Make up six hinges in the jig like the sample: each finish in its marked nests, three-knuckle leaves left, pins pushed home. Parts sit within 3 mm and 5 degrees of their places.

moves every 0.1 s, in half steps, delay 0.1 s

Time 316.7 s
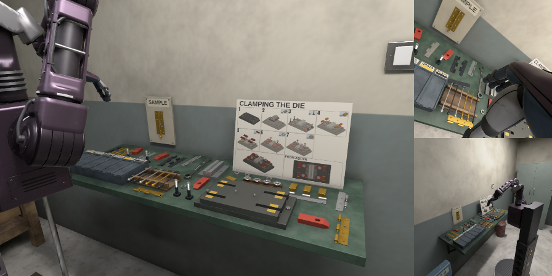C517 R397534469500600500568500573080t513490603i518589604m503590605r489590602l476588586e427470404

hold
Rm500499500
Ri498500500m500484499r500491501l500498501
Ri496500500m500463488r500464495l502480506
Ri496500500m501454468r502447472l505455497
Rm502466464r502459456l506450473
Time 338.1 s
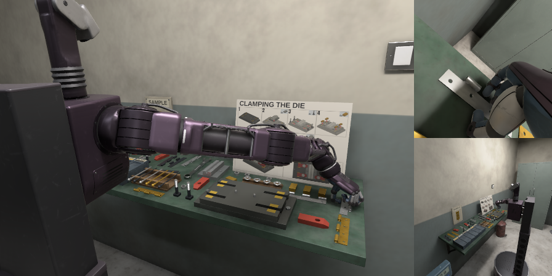C517 R600622432499600499586500450012t514522590i514557592m506536562r492533555l482533550e533557398

Rt500502500i501495500
Rt500503500i500495500
Rt500504500i500501500
Rt500501499i500498499
R497500500t500504498i501495497m500500498r499501498l500500499
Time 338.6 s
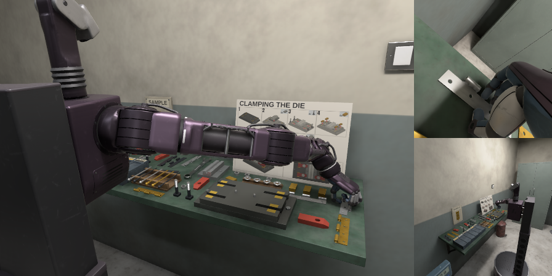C517 R600622432499600500586500450008t514524591i515553592m506536562r492533555l482533550e533557398

Rt500504498i501493497m500500497r500500497l500500498
hold
Rt501506497m500500497r500500498l501500498
Ri502493497r500500498l501500498
Ri501493497m500500497r500500498
Rr500500498l500500498
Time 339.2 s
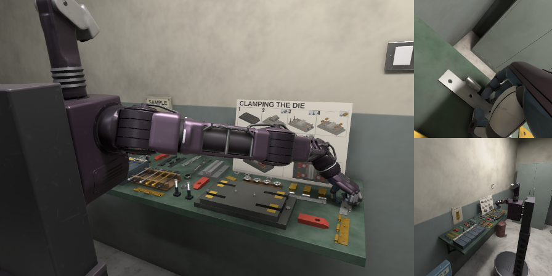C517 R600622432499600499586500450008t514524591i515553592m506536558r492533552l483533547e533557398

hold
Rm500500497r500501498l500500498
hold
R497496500
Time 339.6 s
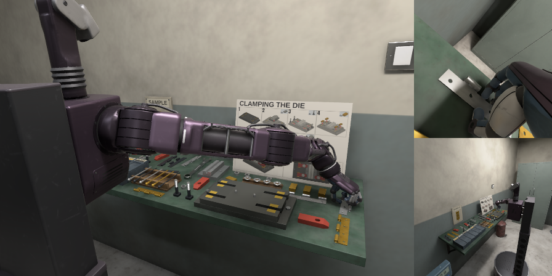C517 R600622432500600499587500450008t515524591i515553592m506536555r492533549l482533545e533557398

R497494500m500501499r499501499l500501499
R499492499
R499490499
R496486499
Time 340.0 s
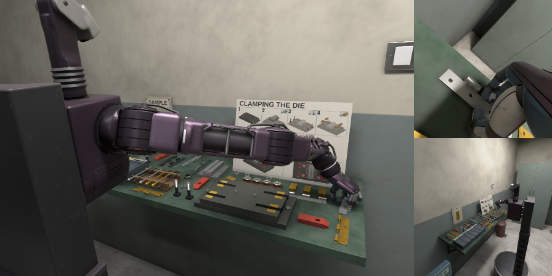C517 R600622432499600499586500450008t515524591i515553592m506537553r492535548l482534543e533557398

R496480499t500505498m500501500r500501499l500501500
R496474499
R497466500501496499500
R492456503500490500500e506472473
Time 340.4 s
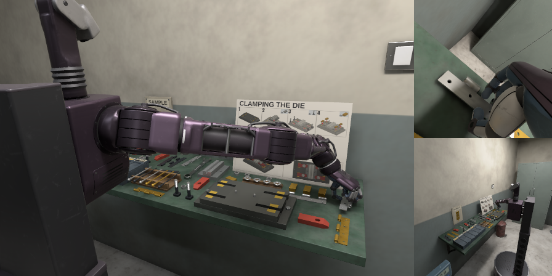C517 R600618432500600499586500450008t515524591i515552592m506538553r491535547l482535543e534555396

R478440507500480500500e508462453
R459428512500468500500
R433428520500452500500
R411440529500440500500
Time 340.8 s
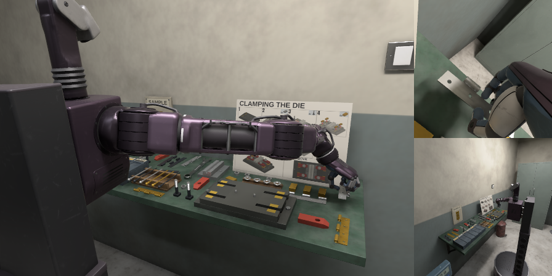C517 R597608434500600500592500460009t515524591i515552592m506538553r491536547l482535543e535549388

R395460534500434500500
R388478539500432500500
R386492539499432501500
R384498540500432503500
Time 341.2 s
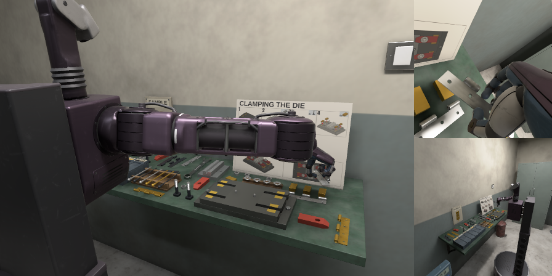C517 R578600439501600500600499501009t515524591i515552592m506538553r491536547l482535543e535545374

R381500540500430503500
R381500540501430501500
R381500540501432501500
R383500542499432501500
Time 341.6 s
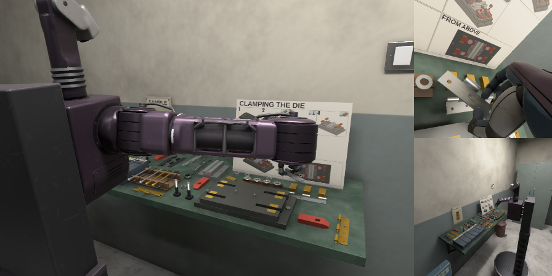C517 R557600447501600500590499544009t515524591i515552592m506538553r491536547l482535543e534544369

R383500542499432501500
R386500542499430501500t499506497
R388500539500430503500
R391500539501432501500
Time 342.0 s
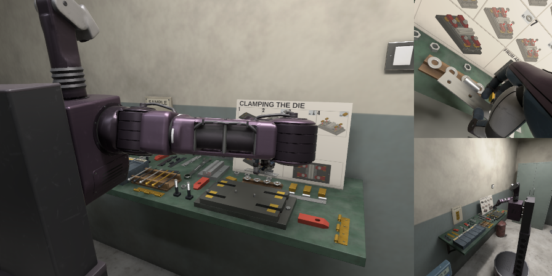C517 R535600454501600500562500578009t515524591i515552592m506538553r491536547l482535543e534545370

R391500539501434501500e507500536
R395500537501440501500e506500544
R411498532500452500500e506504541
R429500524499466501500
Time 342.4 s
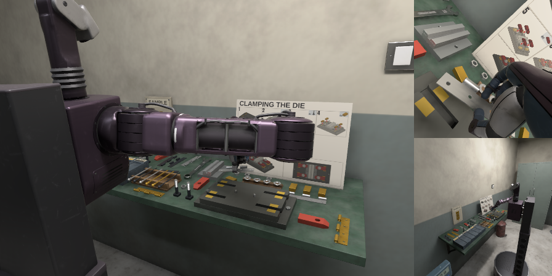C517 R515600461501600500523499597009t514524591i515552592m506538553r491536547l482535543e535545376

R448500518499476501500
R462500512499484501500
R478500507
hold
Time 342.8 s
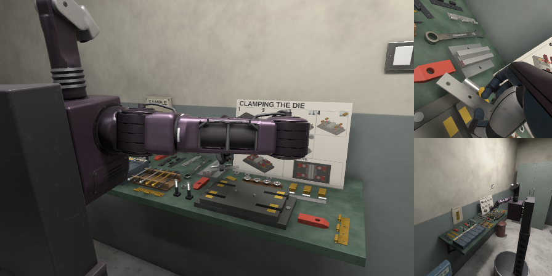C517 R504600464500600500505500600009t514524591i515552592m506538553r491536547l482535543e536547383

hold
hold
B500501501
B502509510
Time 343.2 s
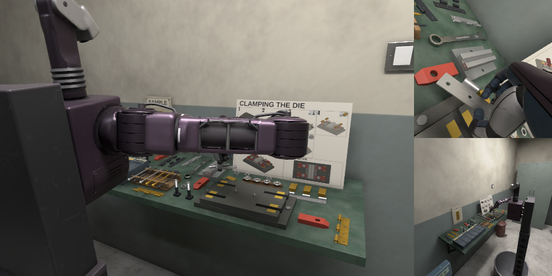C517 R503600465500600500504500600009t514524591i515552592m506538553r491536547l482535543e536547384

B504524526
B507540542
B508549552
B508550553
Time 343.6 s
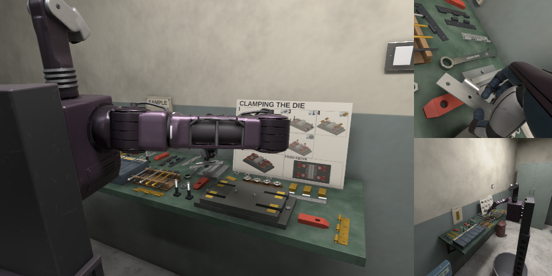C517 R486600478500600500496500600009t514524591i515552592m506538553r491536547l482535543e528547397

B507544547
R507498493501500501500 B505530532
B502514516
B504511514
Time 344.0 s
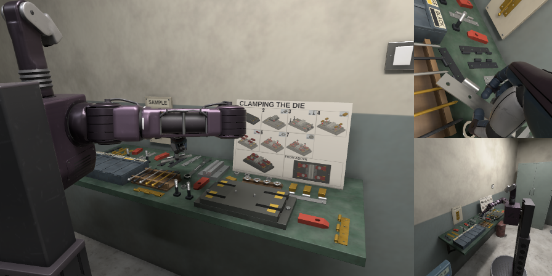C517 R460600495501600500484500599009t514524591i515553592m506538553r491536547l482535543e510547420

B510522527
B516538544
B518547554
B519548555
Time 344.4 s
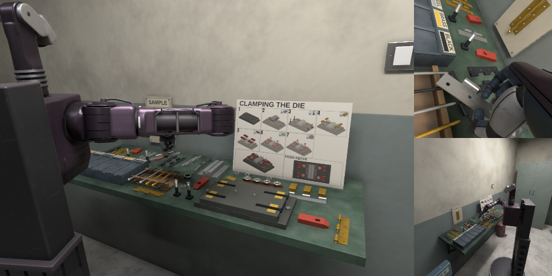C517 R443600506499600500475500597009t514524591i515552592m506538553r491536547l482535543e500547434

B516540547
R510500493 B511526531
hold
hold
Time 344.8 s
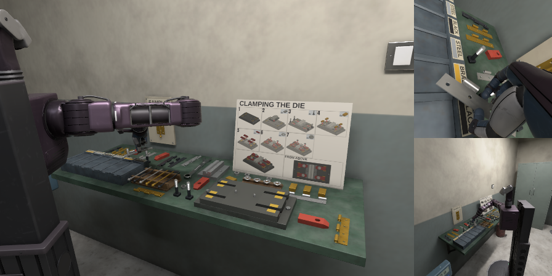C517 R415600520500600500464500593009t514524591i515552592m506538553r491536547l482535543e479547457

hold
hold
hold
hold
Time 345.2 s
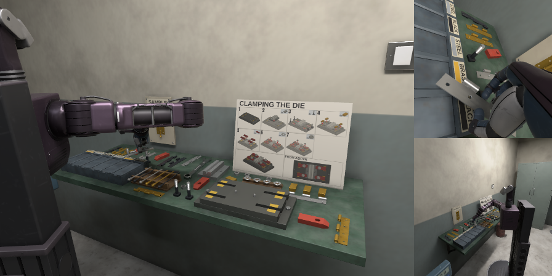C517 R417600519500600500464500593009t514524591i515552592m506538553r491536547l482535543e479547458

hold
hold
R491498498500498500500
R483498498500494500500
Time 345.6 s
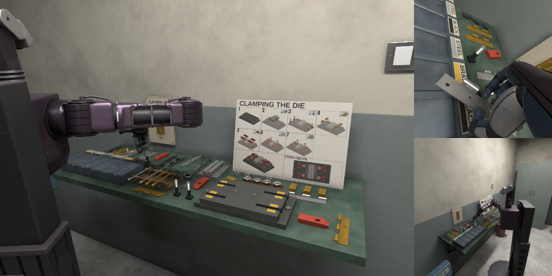C517 R416600520500600500464500593009t514524591i515552592m506538553r491536547l482535543e479547458

R473500497497490500500
R467500497496484502500
R456500498494478500500
R445498495494470500500
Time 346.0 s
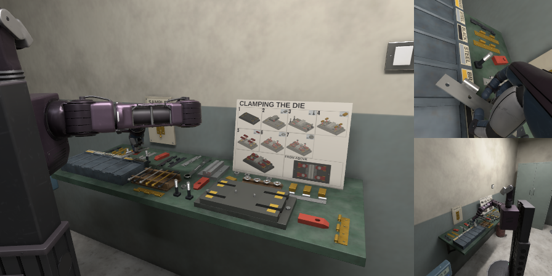C517 R411600519499600498457501590009t514524591i515552592m506538553r491536547l482535543e478547461

R436498496492464500500
R432498494492462500500
R429500495490462499500
R429502492490462499500
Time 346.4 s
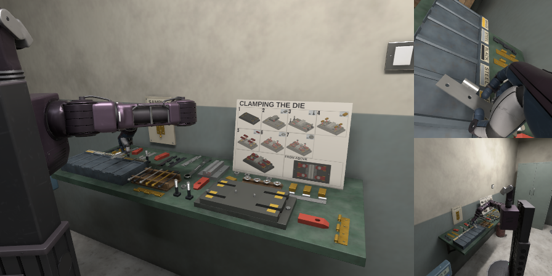C517 R400600518501600493437506578009t514524591i515552592m506538553r491536547l482535543e473548469

R430504493491462498500
R433506493491462498500e460498553
R437510494493466499500
R447514495494470497500
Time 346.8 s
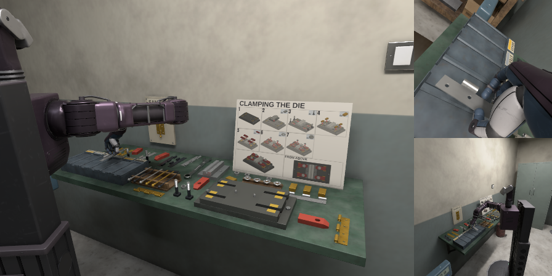C517 R387601516505599487420511559009t514524591i515552592m506538553r491536547l482535543e465549480

R464520494496478499500
R479520497496486499500
R490514496
R496504499500498500500
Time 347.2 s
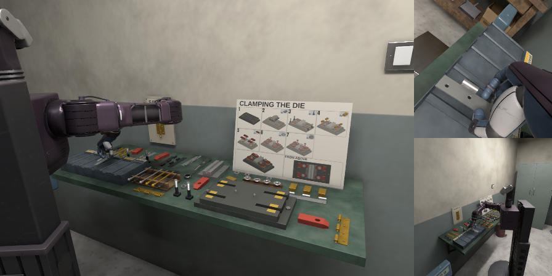C517 R381605516508599485413514547009t514524591i515553592m506538553r491536547l482535543e459550486

R499500499
hold
hold
R500504500496502502500
R501508501490502505500
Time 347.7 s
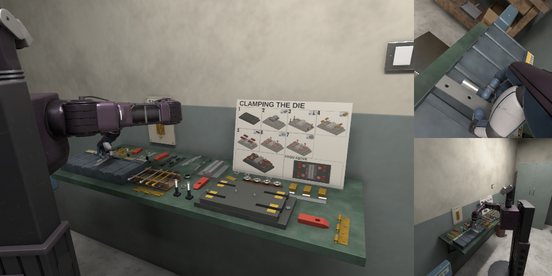C517 R381605516507599485413514547009t514524591i515552592m506538553r491536547l482535543e459551486

R501514501486504506500
R501518501485504508500
R501518499
R500516497
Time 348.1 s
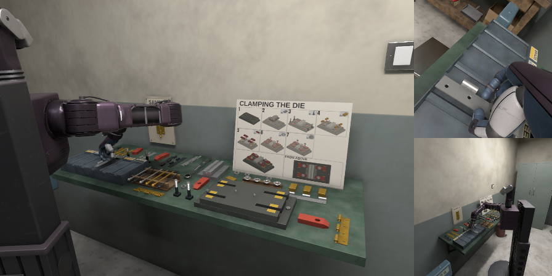C517 R381608516503597476413514548009t514524591i515553592m506538553r491536547l482535543e459553486

R500512497
R499510499
hold
R497504500
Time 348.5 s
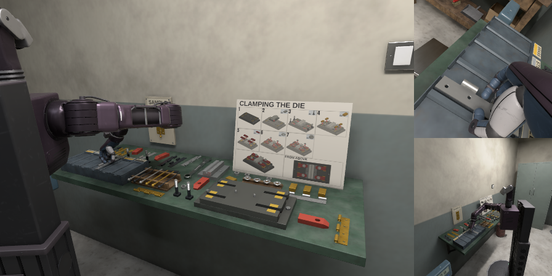C517 R381611516503597476413514547009t514524591i515552592m506538553r491536547l482535543e459554485

hold
hold
hold
Rt500503499i501496499
Rt500499500i500499500
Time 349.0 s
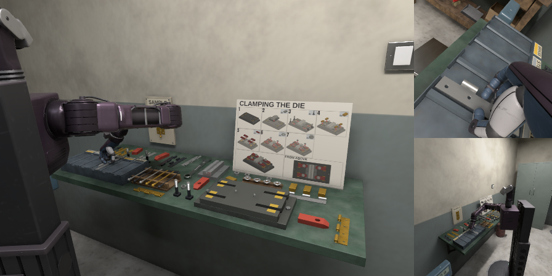C517 R381611516503597476413514547009t514524591i515552592m506538553r491536547l482535543e459554486

Rt500498500i500502500
Rt499496500i499505499
Rt500497500i499507500m500499502r500500501l500500501
Rm500499505r500497503l500499503
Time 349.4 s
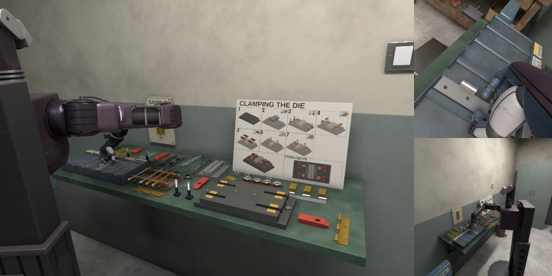C517 R381611516503597476413514547012t514522591i515554592m506538553r491536547l482535543e459554486

Ri500502500r500499505
Rm500500505r500499503l501499504
R499498499m499500505r500500502l501499503
R499492499r500500502l500499503
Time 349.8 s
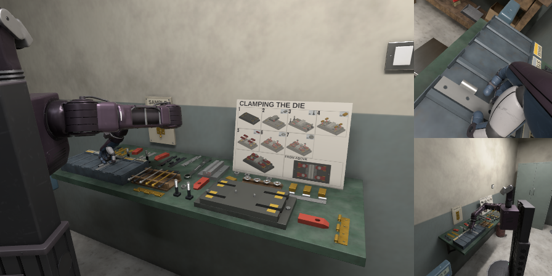C517 R381611516503597476413514547015t514520591i514559592m506537558r492534552l482533547e459554486

R501486499
R504482498m500500501r500500502
R514482502r500500502
R526484507l501500501
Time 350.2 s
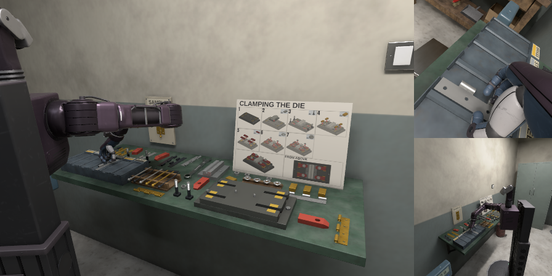C517 R382609516503597476413514548015t514520591i514559592m505537562r492534554l482532549e459554485

R544486514503500500500
R564488518507500501500
R585490523510500501500
R602494525510500501500e543488447
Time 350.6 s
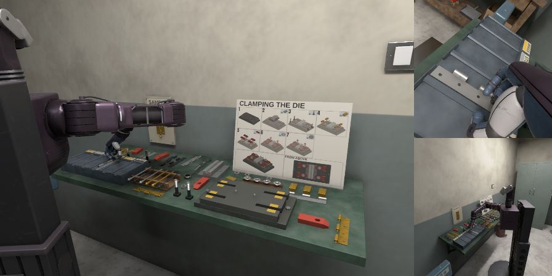C517 R390606519502597478413513548015t514520591i514559592m505537562r492534555l482532550e464552481

R613496531510500501500e542488446
R616498533511500500500e537488447
R618500535511502500500e530496452
R616498533511502500500e524496459
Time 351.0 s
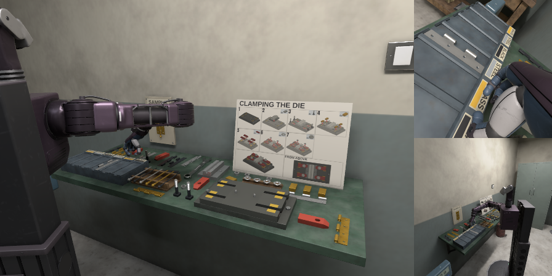C517 R410606525501599484413509549015t514520591i514559592m505537562r492534555l482532550e472550471

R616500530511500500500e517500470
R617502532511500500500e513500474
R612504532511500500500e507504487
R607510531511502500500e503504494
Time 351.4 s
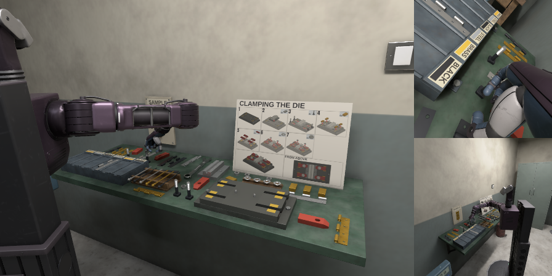C517 R433606532500600492413505550015t514520591i514559592m505537562r492534555l482532550e475550465

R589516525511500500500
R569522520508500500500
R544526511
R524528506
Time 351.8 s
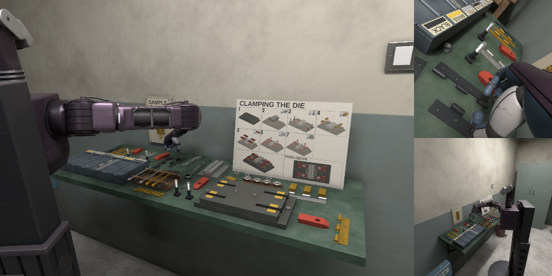C517 R451608537500600498413500550015t514520591i514559592m505537562r492534555l482532550e475551464

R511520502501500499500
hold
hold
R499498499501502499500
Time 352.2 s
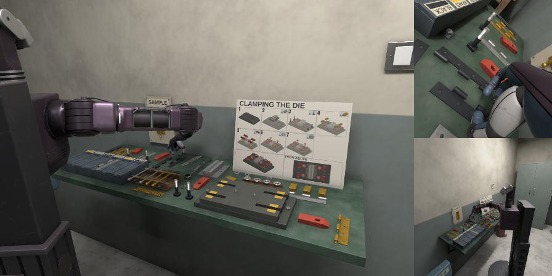C517 R455613539500600499413500550015t514520591i514559592m505537562r492534555l482532550e474553466

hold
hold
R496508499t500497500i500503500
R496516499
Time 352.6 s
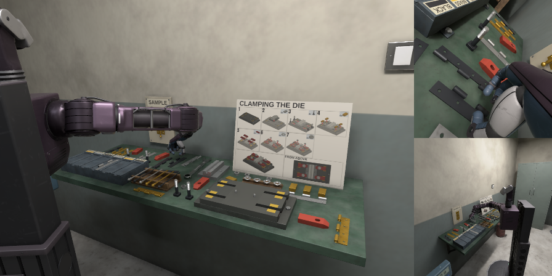C517 R455613539500600500414500551015t514520591i514559592m505537562r492534555l482532550e475553465

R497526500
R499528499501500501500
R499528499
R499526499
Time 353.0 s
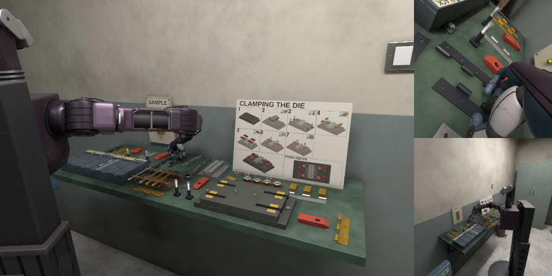C517 R455617539500600500414500551019t514517591i514562592m505537562r492534555l482532550e474555466

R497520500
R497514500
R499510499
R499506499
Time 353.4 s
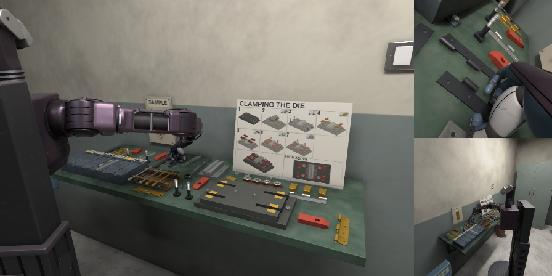C517 R455621539499600500414499551019t514517591i514562592m505537562r492534555l482532550e473557467

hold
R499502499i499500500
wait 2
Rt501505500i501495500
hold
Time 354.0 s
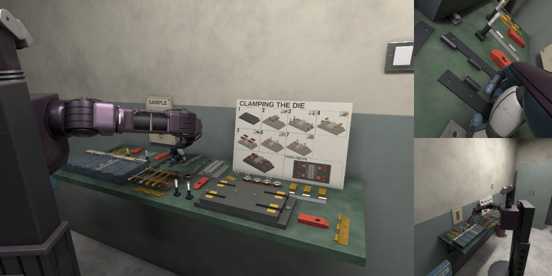C517 R455622539499600500414499551019t514517591i514561591m505537562r492534555l482532550e473558467

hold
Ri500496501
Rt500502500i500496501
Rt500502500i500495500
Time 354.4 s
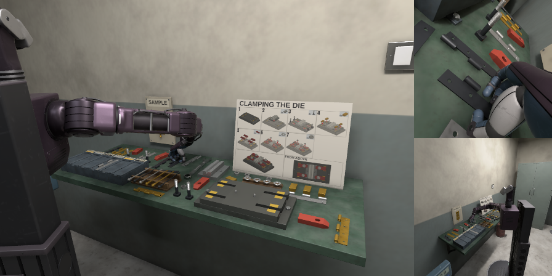C517 R455622539499600500414499551012t515522591i515556591m505537562r492534555l482532550e473558467

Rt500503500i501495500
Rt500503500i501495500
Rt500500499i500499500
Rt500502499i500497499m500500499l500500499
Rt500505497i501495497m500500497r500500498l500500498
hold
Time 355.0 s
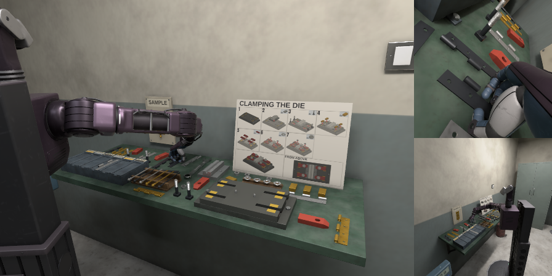C517 R455622539499600500414499551009t514523590i515552591m505537562r492534555l482532550e473558467

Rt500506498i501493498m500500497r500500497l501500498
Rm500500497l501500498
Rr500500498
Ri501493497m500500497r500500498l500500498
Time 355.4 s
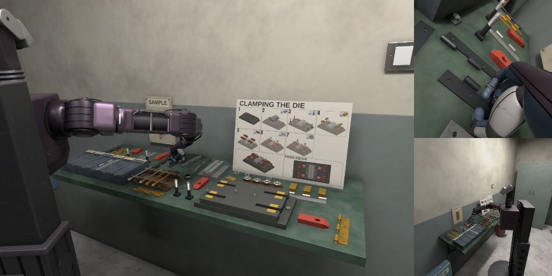C517 R455622539499600500414499551008t514524591i515553592m505537558r492534552l483533547e473558467

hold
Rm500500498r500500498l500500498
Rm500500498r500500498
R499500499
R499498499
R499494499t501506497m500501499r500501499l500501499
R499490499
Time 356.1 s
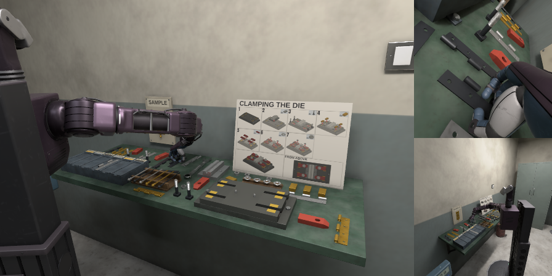C517 R455622539499600500414499551008t514524591i515552592m505537554r492533549l482533544e473557467

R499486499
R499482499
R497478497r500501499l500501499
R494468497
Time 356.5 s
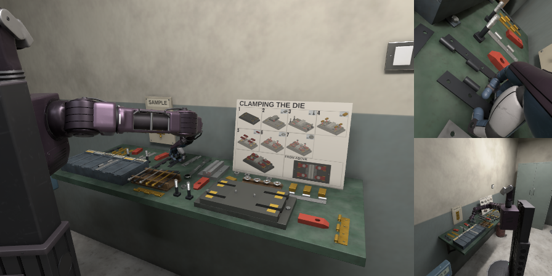C517 R455620539500600500414500551009t515524591i515552592m505538553r492534548l482534544e473557466

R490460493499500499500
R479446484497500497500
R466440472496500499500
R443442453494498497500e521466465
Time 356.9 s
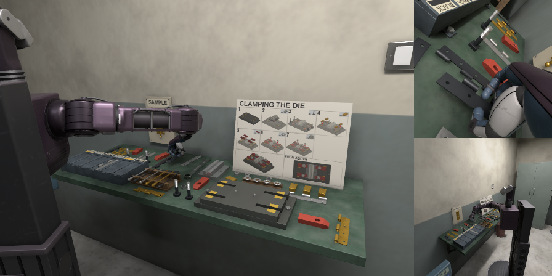C517 R453613538500600499414501551009t515524591i515552592m505538553r492535547l482535543e475553464

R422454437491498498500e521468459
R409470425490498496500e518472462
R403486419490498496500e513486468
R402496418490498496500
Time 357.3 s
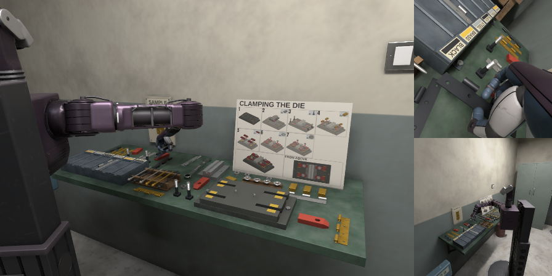C517 R441604527503600495414505550009t515524591i515552592m505538553r492535547l482535543e479547457

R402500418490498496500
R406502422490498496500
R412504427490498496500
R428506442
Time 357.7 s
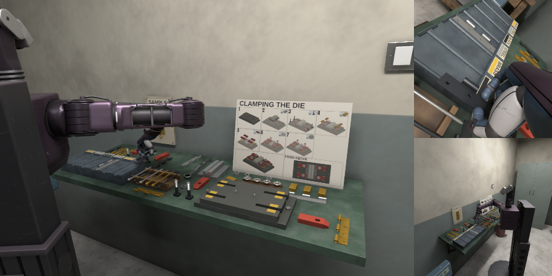C517 R423604511506599489413511549009t515524591i515552592m505538553r492535547l482535543e480547454

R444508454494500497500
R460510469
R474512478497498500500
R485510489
